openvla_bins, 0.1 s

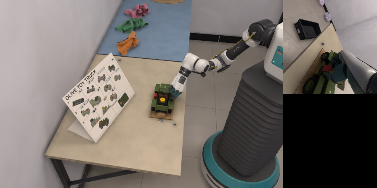R 177 7 1436, -43 56 71, -20 70 -68, 9, tips 14 31 124, 15 65 125, 7 45 63, -10 43 56, -22 41 51. Base. Camera 1877, -1 -72 -70

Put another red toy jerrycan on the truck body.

128 129 128 127 128 129 0 128 128 128 128 128 128 128 128 128 128 128 128 128 128 128 128 128 128
